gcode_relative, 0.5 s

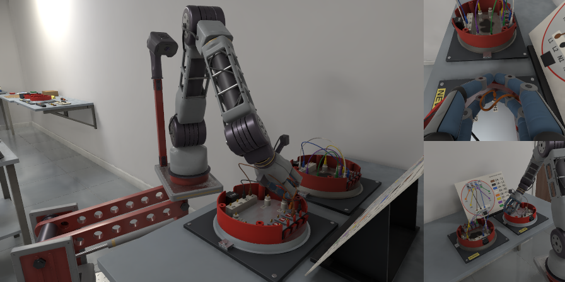R 465 -453 77, 64 23 -73, 35 -94 1, 0, tips 18 -8 147, 18 8 147, -18 8 146, -18 -7 146. Base. Camera 22 -1037 414, 34 90 -27, 93 -36 -2

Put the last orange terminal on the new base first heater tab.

G91 G1 X-2.0 Y2.6 Z-0.5 A0.0 B0.0 C0.0 S0.2
